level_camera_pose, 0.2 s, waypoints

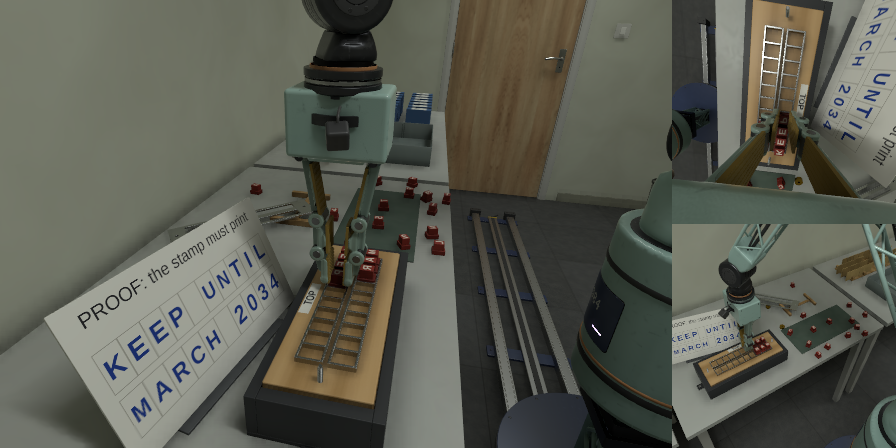R 12 308 506, 1 100 1, -98 1 22, 18. Base. Camera 413, 1 43 90, 100 -3 0
R503577377501600501402501522018 B500500500

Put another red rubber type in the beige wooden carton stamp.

R503577377501600501402500522028
